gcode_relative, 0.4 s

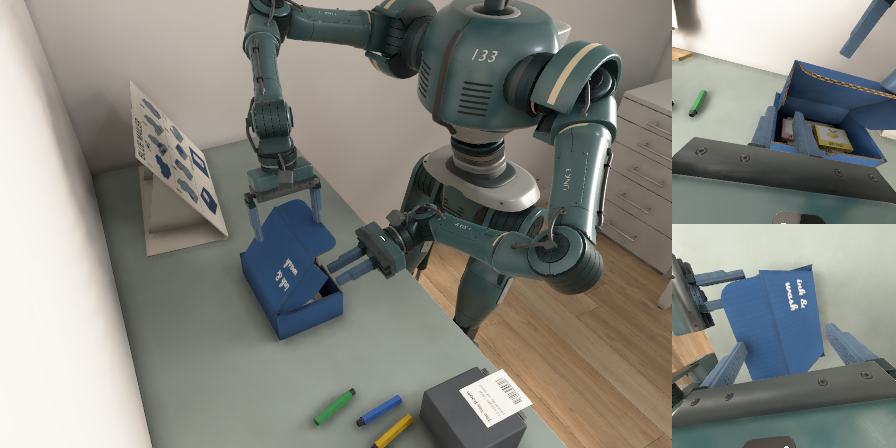R 503 -46 191, 3 16 -99, 98 -20 -1, 110. L 463 54 112, 95 -21 -24, -21 -98 1, 26. Base. Camera 886 565 770, -49 -60 -63, -77 64 0

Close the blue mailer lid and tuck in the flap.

T2 G91 G1 X-9.2 Y12.6 Z1.8 A11.2 B9.8 C-17.2 S57.2
